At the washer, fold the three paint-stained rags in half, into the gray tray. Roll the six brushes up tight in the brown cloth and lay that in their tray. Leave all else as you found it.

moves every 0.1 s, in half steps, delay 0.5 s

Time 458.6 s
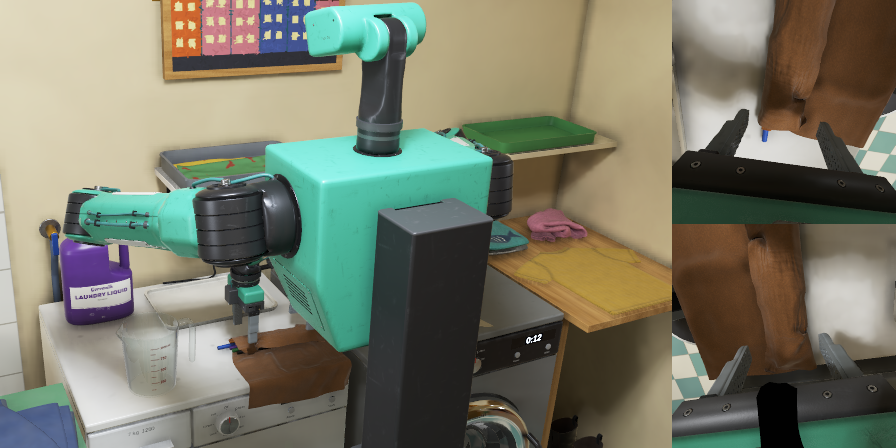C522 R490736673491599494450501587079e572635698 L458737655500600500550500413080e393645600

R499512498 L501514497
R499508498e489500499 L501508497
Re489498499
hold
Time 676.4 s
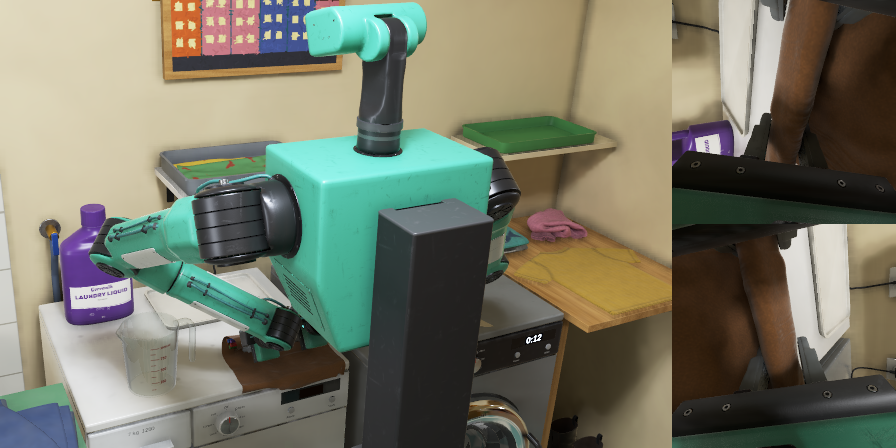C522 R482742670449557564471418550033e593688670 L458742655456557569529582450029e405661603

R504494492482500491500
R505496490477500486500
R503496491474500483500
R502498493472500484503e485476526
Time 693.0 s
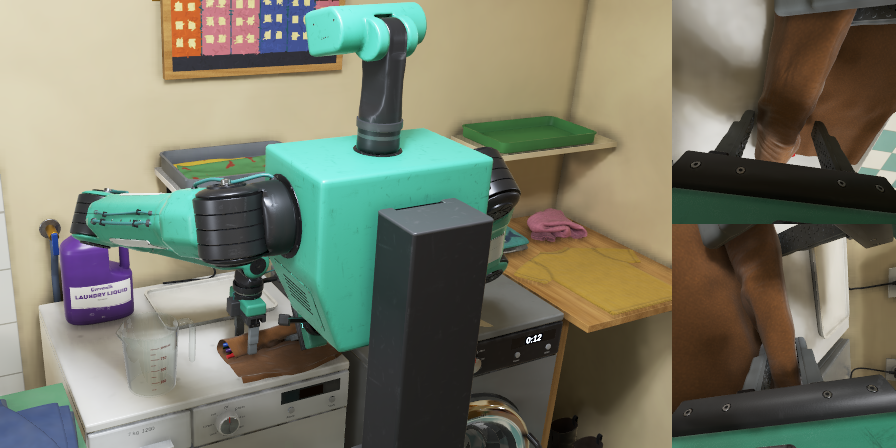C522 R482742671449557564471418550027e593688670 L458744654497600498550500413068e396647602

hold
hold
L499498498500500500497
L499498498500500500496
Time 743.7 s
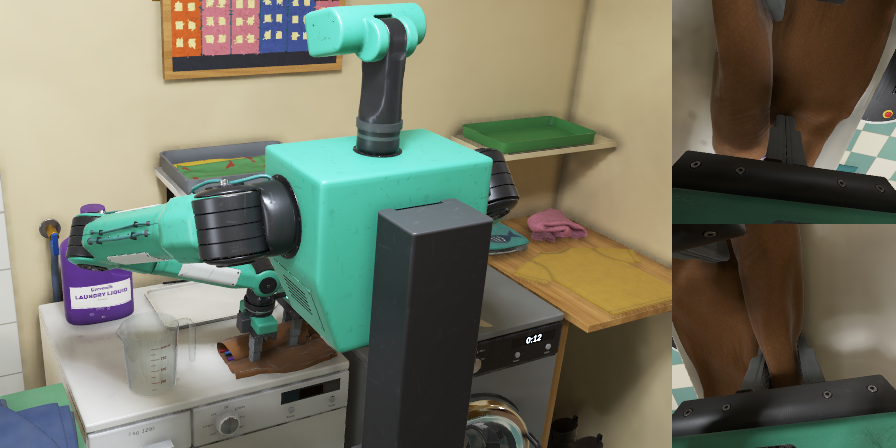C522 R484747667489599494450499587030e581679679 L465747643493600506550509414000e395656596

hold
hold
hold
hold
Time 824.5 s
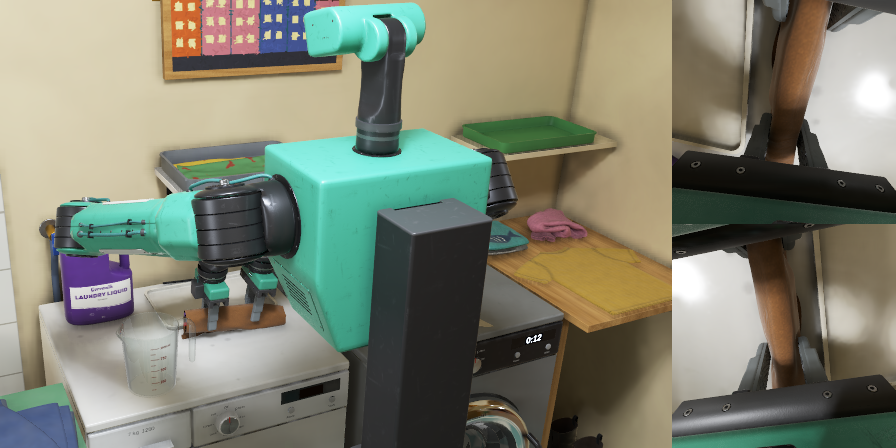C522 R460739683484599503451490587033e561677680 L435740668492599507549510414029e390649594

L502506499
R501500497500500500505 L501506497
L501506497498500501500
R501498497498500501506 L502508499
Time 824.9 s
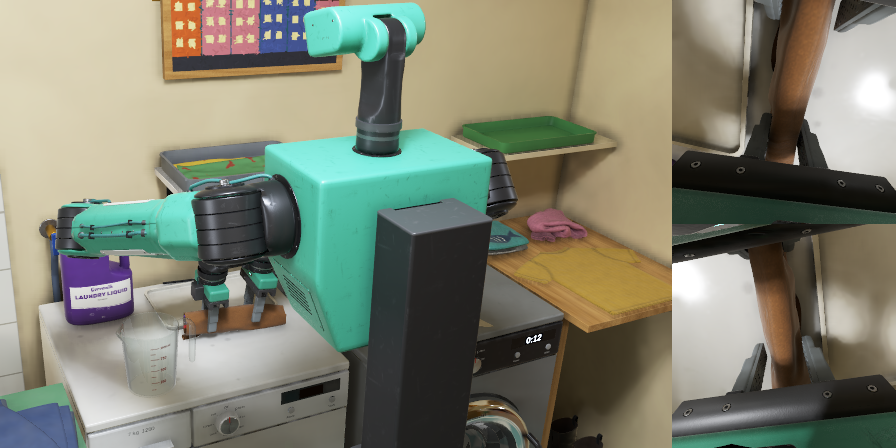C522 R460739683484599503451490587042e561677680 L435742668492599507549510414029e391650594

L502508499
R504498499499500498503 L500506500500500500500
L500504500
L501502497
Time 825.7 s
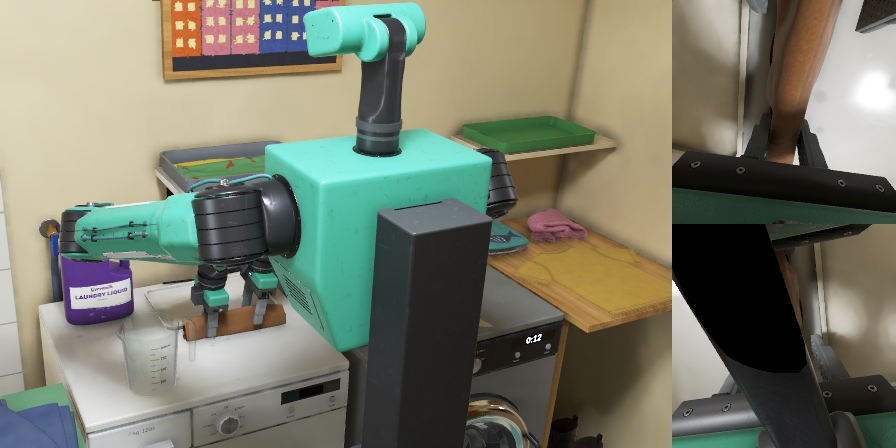C522 R460739683485599502451491587062e561677680 L434745669492600506549509414029e392652595

R499502498
R501506497498500501500
R502508499
R502510499
R502510499499500498500
R502510499
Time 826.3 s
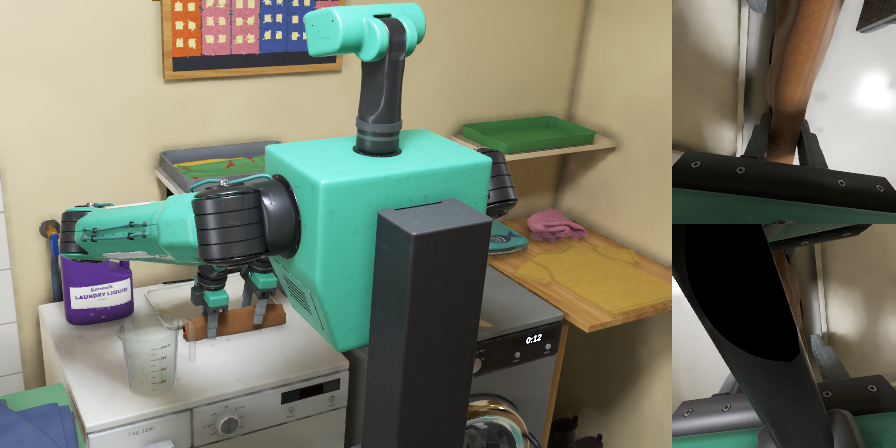C522 R460739683485599502451491587062e560677680 L434745669492600506549509413029e392652595

R499510498497500499500
R499510498
R502508499
R502508499
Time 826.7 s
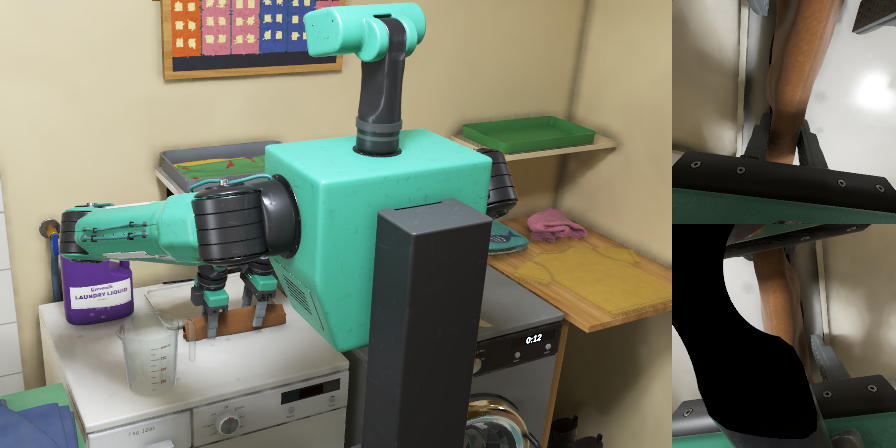C522 R460741683485599501451492587062e560677679 L434745669492600506549509413029e392652595

R501508497
R501506497497500499500
hold
L502500499
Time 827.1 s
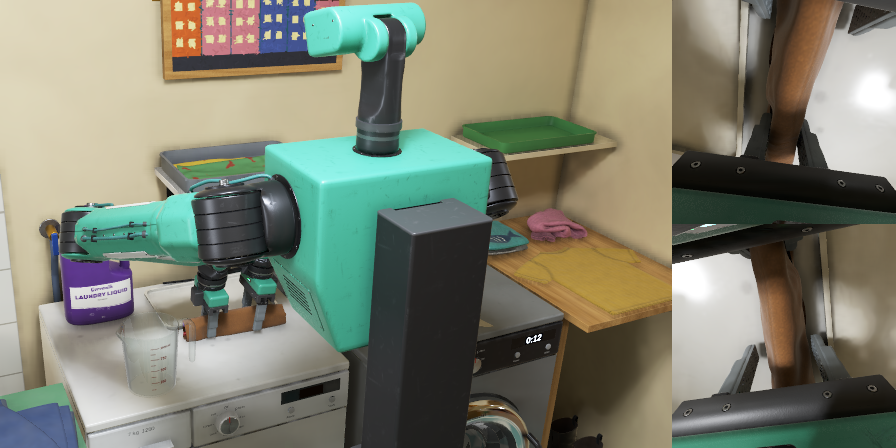C522 R460744683486599499451494587062e559678678 L434745669492600506549509413029e392652595

hold
hold
R500498500503500501497
R500498500503500501496
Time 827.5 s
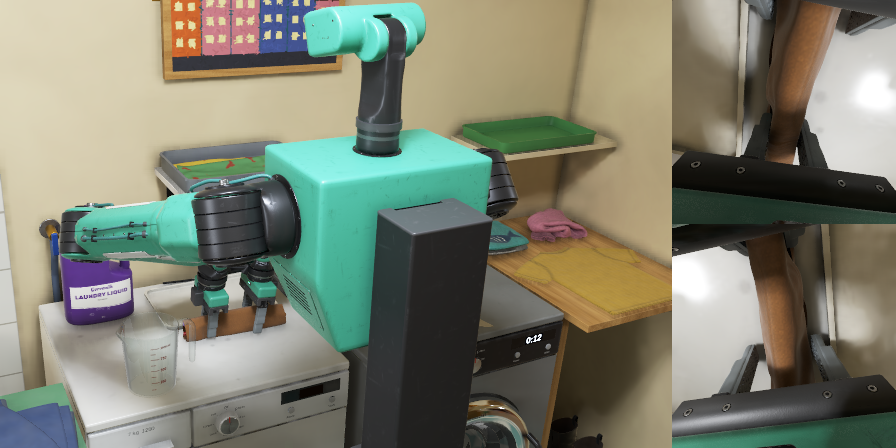C522 R460746683487599499451495587062e559679678 L434745669492600506549509413029e392652595

hold
R502500499500500500497
hold
R500498500500500500497
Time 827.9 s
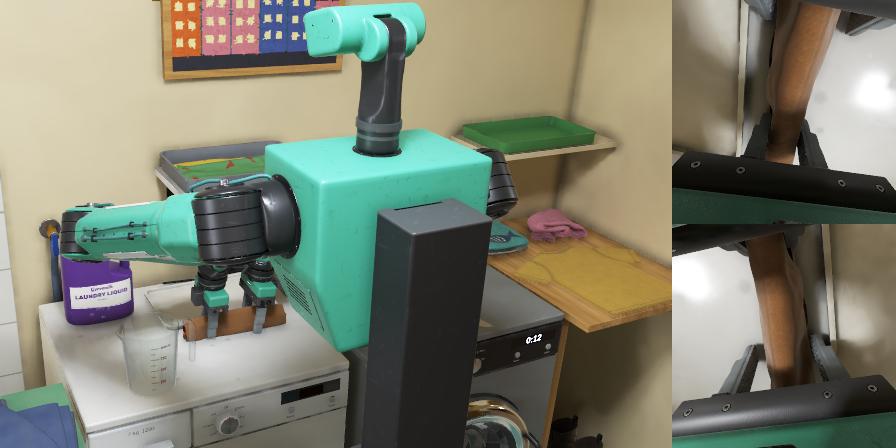C522 R460746683487599498451495587062e559679678 L434745669492600506549509413029e392652595

hold
R500498500501500502497
hold
R502498499503500501497
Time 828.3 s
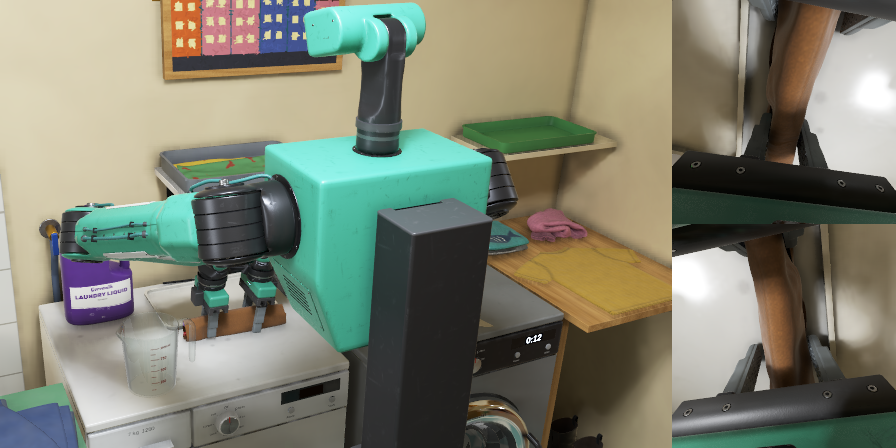C522 R460746683486599499451494587055e559679678 L434745669492600506549509413029e392652595

hold
R501498497502500499497
hold
R499498498501500502497
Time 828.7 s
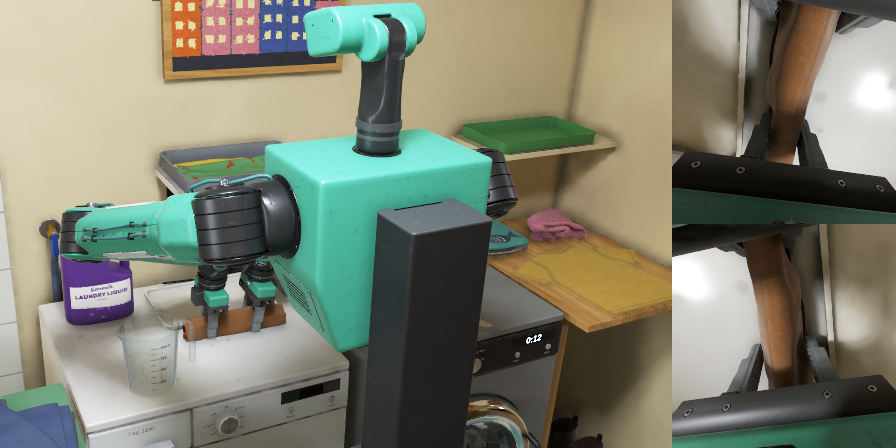C522 R459746683486599499451494587049e559679678 L434745669492600506549509413029e392652595

hold
R502498499500500500497
hold
R502498499503500501497
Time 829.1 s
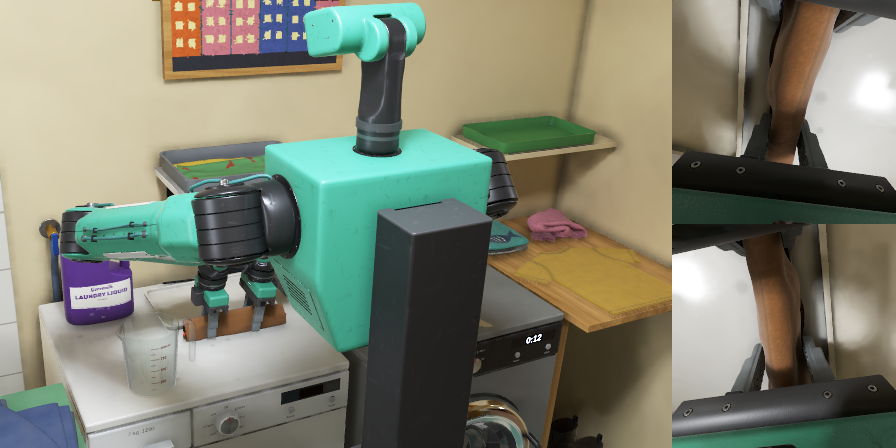C522 R459746683486599501451493587043e559679678 L434745669492600506549509413029e392652595

hold
R501498497500500500497
hold
R500498500500500500497
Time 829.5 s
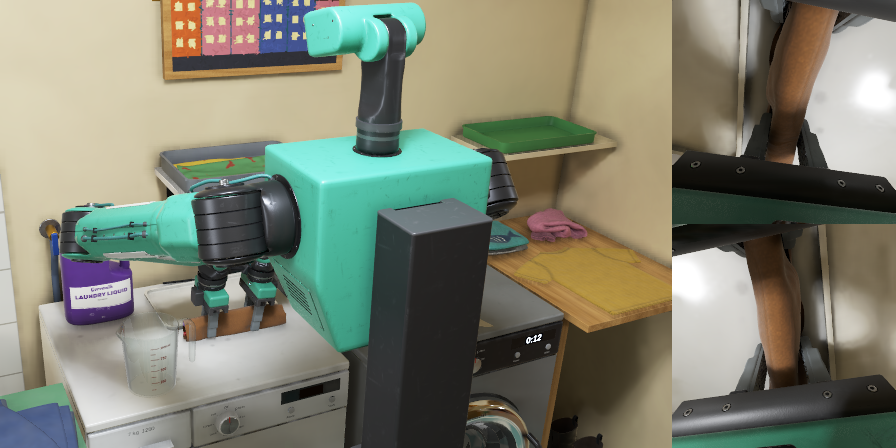C522 R459746683485599501451492587037e559679678 L434745669492600506549509413029e392652595

hold
R501498497500500500497
hold
hold
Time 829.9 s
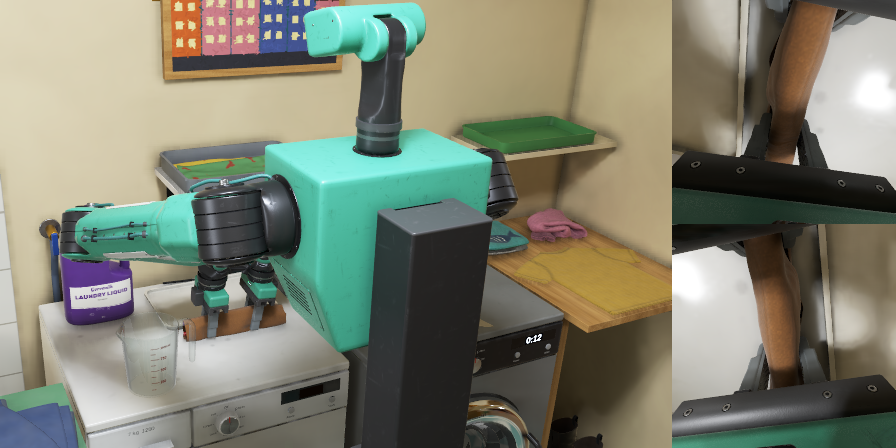C522 R459746683485599501451491587031e560679678 L434745669492600506549509413029e392652595

hold
R500494500503500501500 L500496500
R499490503 L499492503
R499486504503500501500 L499488504503500501500
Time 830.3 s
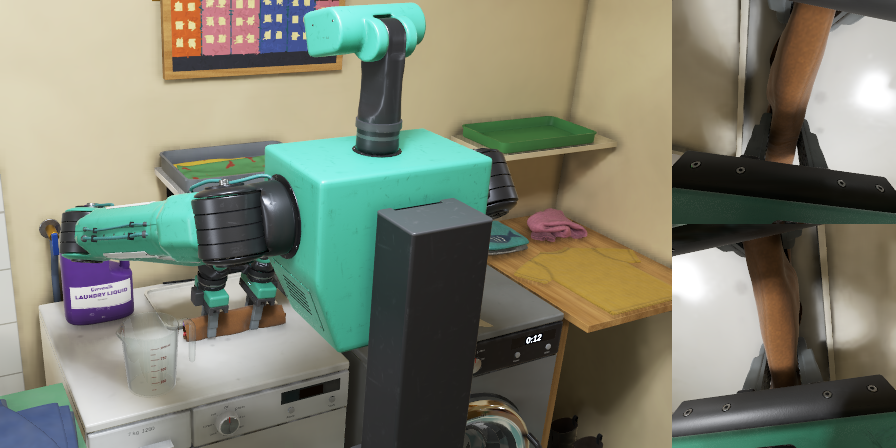C522 R459746683485599501451492587027e560679678 L434745669492600506549509414029e392652595

R497482505503500501500 L497484505
R496478508503500503500 L496482506505500503500
R495478510505500503500 L494484508505500503500
R494482513505500503500 L494486513505500503500
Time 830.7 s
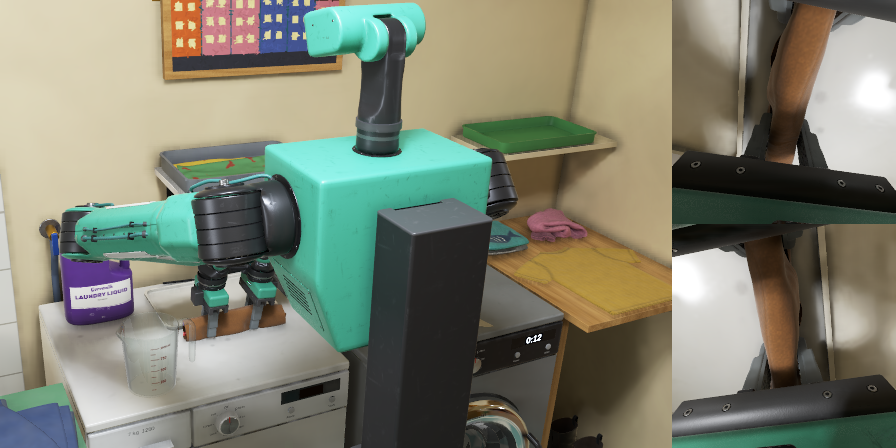C522 R459746683485599502451490587027e560679678 L434745669492600506549509413029e392652595

R490486516506500504500 L491486518506500504500
R490490520508500504500 L488488523508500506500
R488494523508500504500 L486492523508500506500
R487496525508500506497 L487494525508500506497
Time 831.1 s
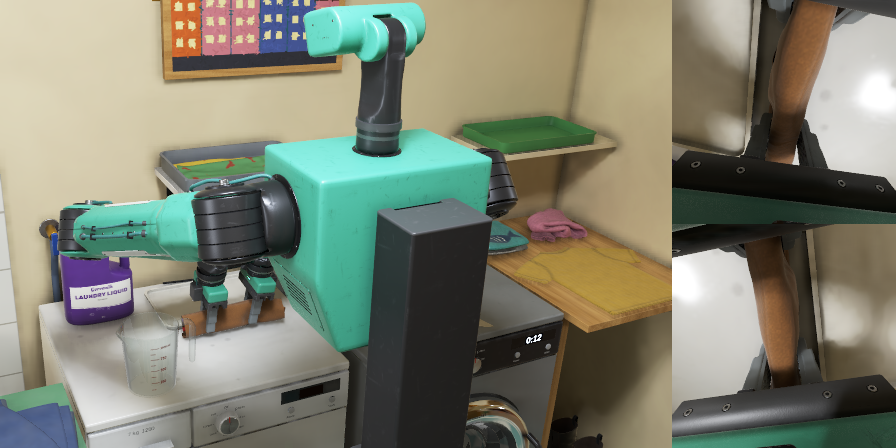C522 R458742685483599504451488586027e560678679 L433742670491599509549512414029e391650595

R484496528510500505500 L486496528510500505500e508496512
R484498528510500505500 L484498528510500505500
R483498526510500505500 L484498528510500505500
R485500526510500505500 L486498528510500505500
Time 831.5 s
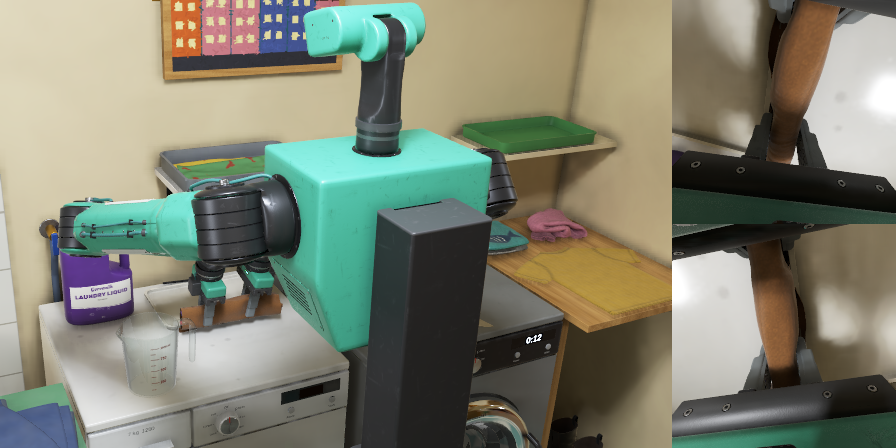C522 R456740689481598509451483586026e559676680 L431740675488598513549517414028e391649595

R485500526510500505500e489492504 L486498528510500505500
R487500525508500506500 L487500525510500505500
R486500523508500506500 L487500525510500505500
R488502523508500506500 L486500523510500505500
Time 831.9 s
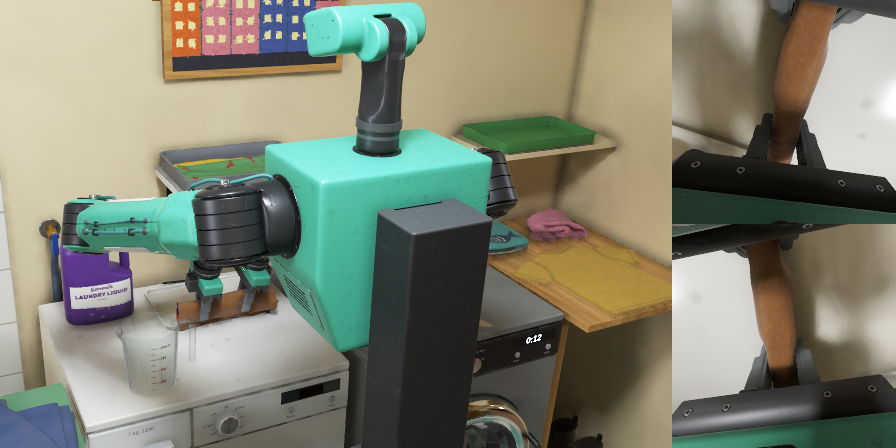C522 R452740695477596515452475584024e557676680 L428740681484597520548525416027e392649597

R488502521508498506500 L488502523510500505500
R489504518508498504500 L489504518508500504500
R490504516507500502500 L491502518508500504500
R492502513505500503500 L492502515
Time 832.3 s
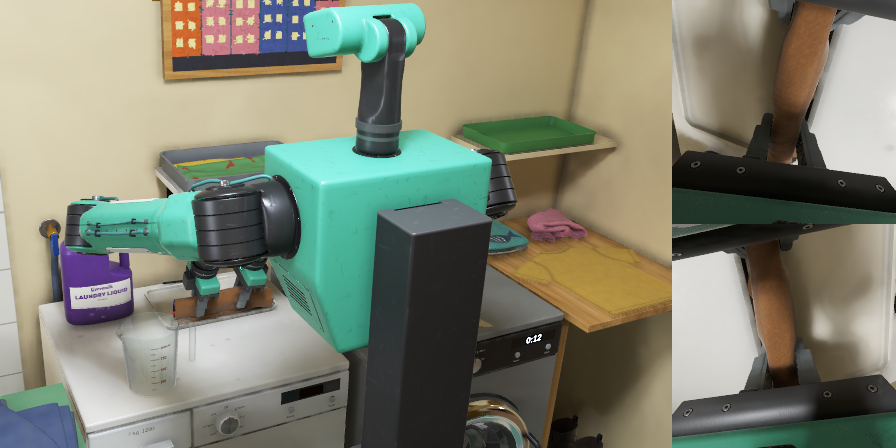C522 R449740701474594522454468583024e555675680 L424741687481595526547532418027e394649598

R494502513505500503500 L494502514505500503500
R494504514505500503500 L494502514507500502500
R494504513505500503500 L494502513507500502500
R495502510 L495500510505500503500
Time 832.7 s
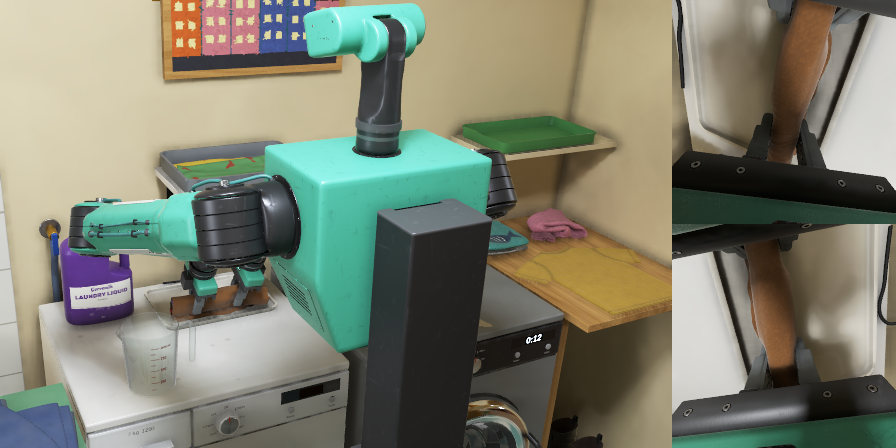C522 R446741706470592527454462580024e554675680 L421742692478592531545538420027e395651599

R496500506503498501500 L496500508
R499500503
hold
R501498497500500500500
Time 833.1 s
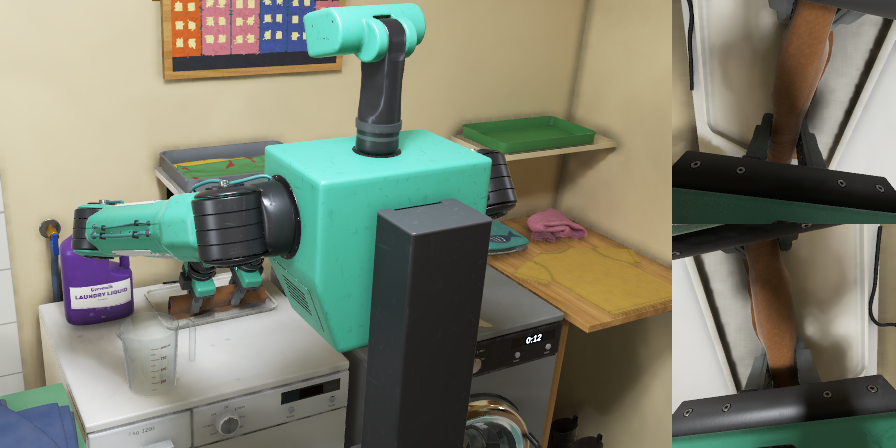C522 R444742710469590531456458579024e552675679 L420743695477591535545542421027e396652600

hold
R501498497500500500497
R501500497
L502498499
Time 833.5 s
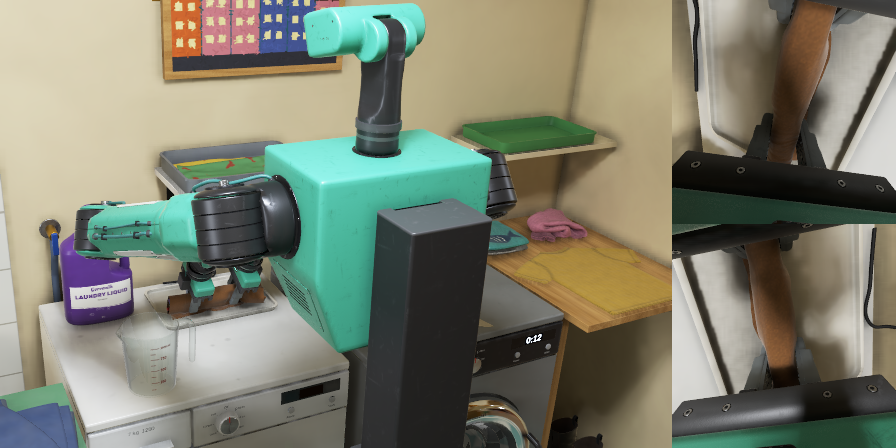C522 R443743711468589532455456578024e551675679 L419743696476590536544544422027e397653601

R501500497 L502500499
R501502497 Le507498508
hold
R501502497500498500505 L501498497500500500504
R503500495
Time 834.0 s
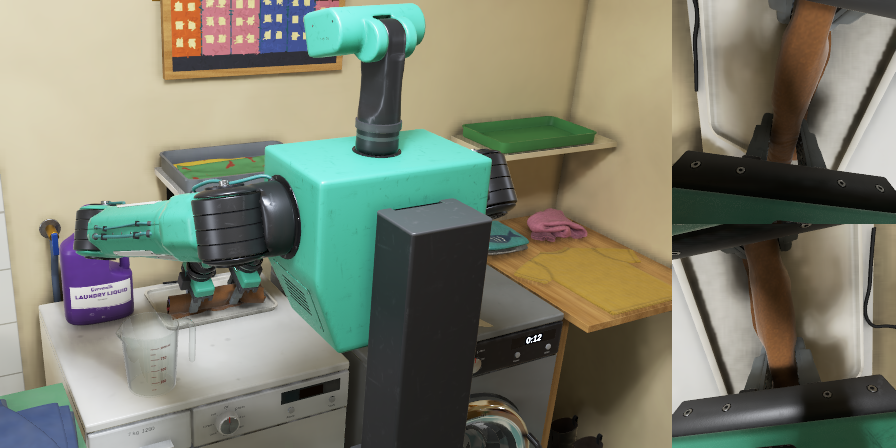C522 R443743711468589532456456578024e552675679 L419743696476590536544544422027e397653601

R503498495500500500504 L503496497501500502505
R503494497 L503496495
R504494494500500500505 L502494493500500500505
R504494494 L502494493
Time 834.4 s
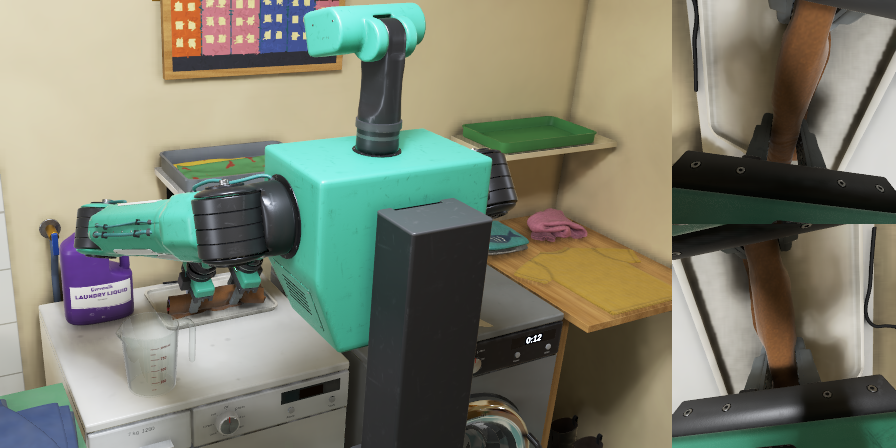C522 R443743711468589532456456578024e551675679 L419743696476590536544544422027e397652601

R503494495500500500506 L503494495500498500506
R503494495 L503494497
R503494495500500500506 L505494496500500500505
R504494494 L504494494
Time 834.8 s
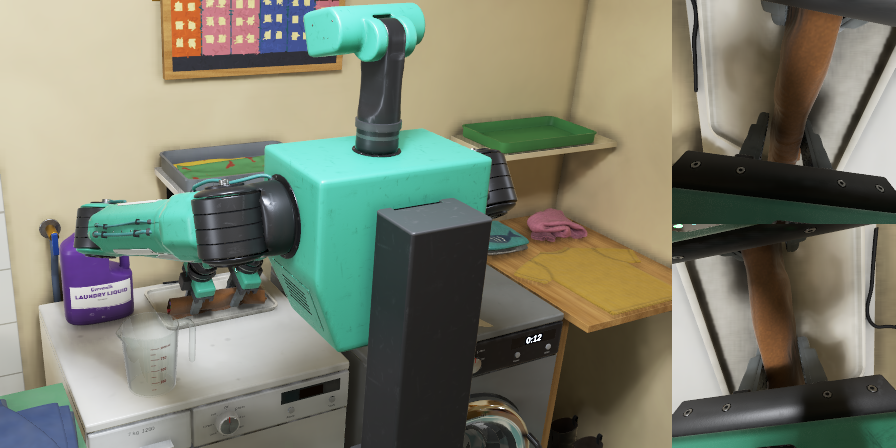C522 R444743711468589532456456578033e552675679 L419743696475590536544544422036e397652601

R504494494500500500505 L504492492500500500505
R504492494 L502490493
R506488494500500500503 L504488494
R508482493 L506484492
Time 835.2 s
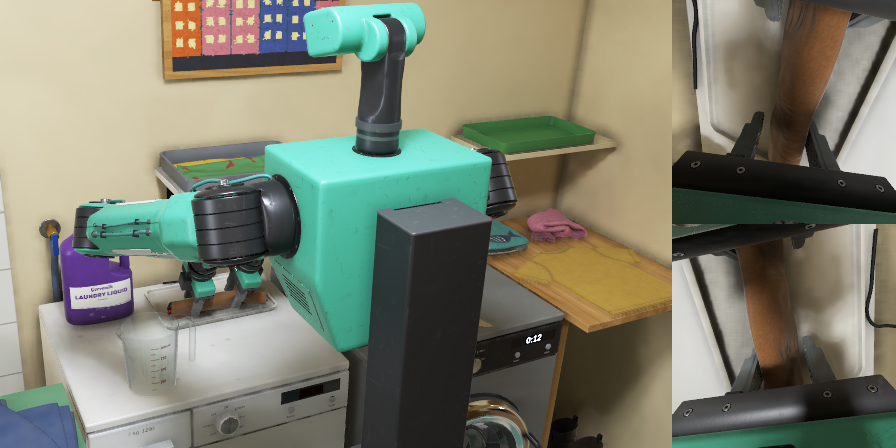C522 R444742710468589532456456578044e552675679 L419743695475590536545544422047e397652601

R508480493 L507480489500500500503
R510476491 L507478489
R509476489 L508478487
R509476489 L508478487
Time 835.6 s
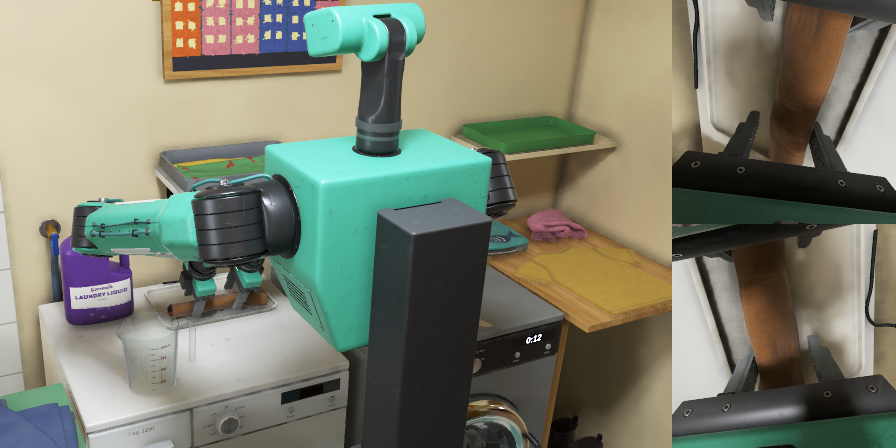C522 R445741709468589532455456578055e553675679 L420741694475590536545544422057e396651600

R511478488500500500503 L510478486
R510478486 L510478484
R512480486497500499500 L510480484
R512480486 L510480484497500499500
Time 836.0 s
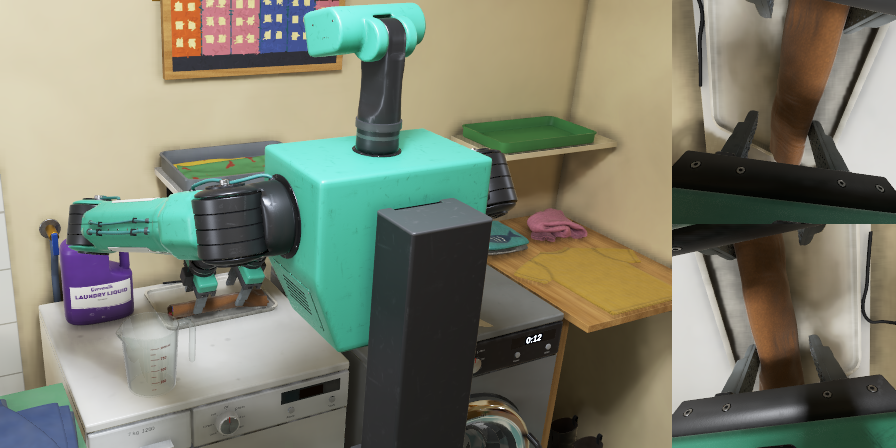C522 R446738708468589532455456578058e556674680 L421738693475590536545544422060e394649599

R510480486 L508480485
R509484489 L508482487
R508488491 L508488491
hold
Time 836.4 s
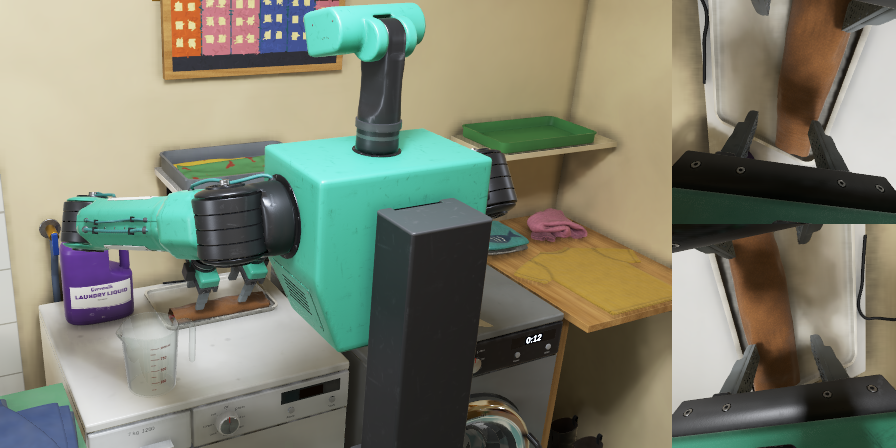C522 R448733705468589532455456578061e558673682 L423734690475590536545544422060e392647597

L501496497
R501498497
hold
hold
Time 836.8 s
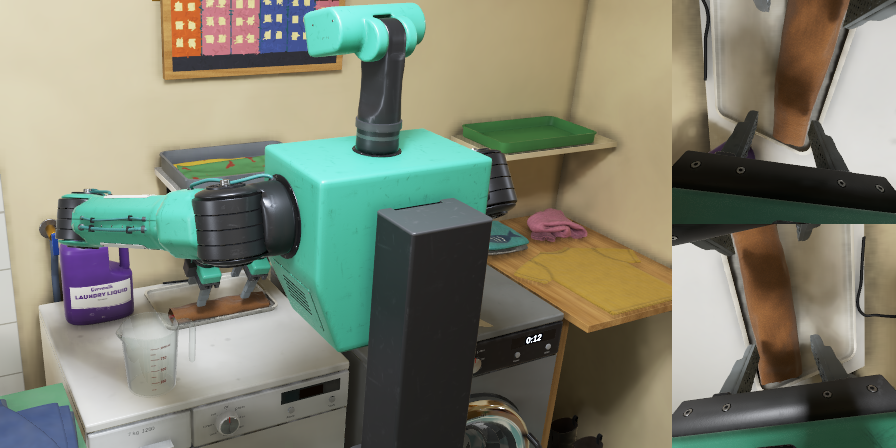C522 R450730703468590531455457579061e560673683 L424730687476590535545542421060e390645596

R504498501 L499498496
R509498501 L496498495e498492501
R513496502497500499500 L496498493
R520496504497500499503 L493496490499500498503
